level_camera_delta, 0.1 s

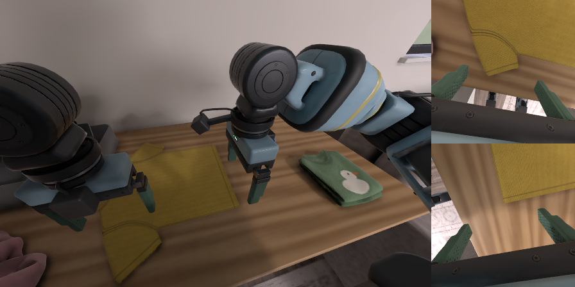R 58 255 211, -1 100 0, -26 0 97, 110. L -183 266 128, 0 100 0, 96 0 27, 110. Base. Head -16 38. Camera 1165, 0 62 78, 100 0 0

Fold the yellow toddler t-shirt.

R500505499500500500492 L501505497500506500492
